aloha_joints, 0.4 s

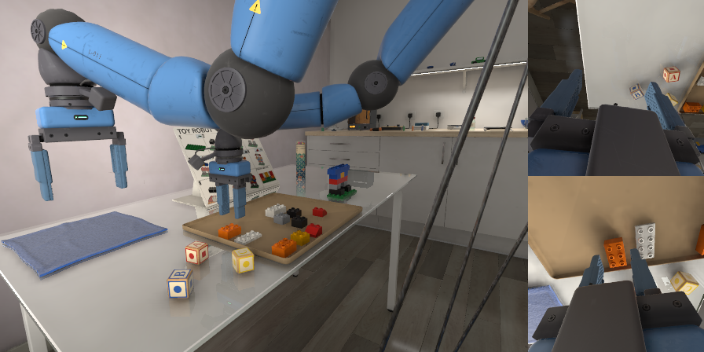R joints -33 30 57 0 -87 115, 521 72 64, -1 -1 -100, -99 -14 1, 41. L joints 20 19 96 0 -115 -20, 509 373 183, 0 0 -100, 0 -100 0, 94. Torso joints 714. Base. Camera -17 484 276, 70 -69 -19, -70 -71 -3
[0.351, 0.329, 1.673, -0.001, -2.002, -0.351, 1.00, -0.578, 0.523, 0.991, -0.003, -1.523, 2.006, 0.44, 0.714, 0.000, 0.000, 0.000]

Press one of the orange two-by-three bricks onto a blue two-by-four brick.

[0.352, 0.329, 1.673, 0.000, -2.002, -0.351, 1.00, -0.593, 0.552, 0.900, 0.001, -1.456, 2.022, 0.44, 0.714, 0.000, 0.000, 0.000]
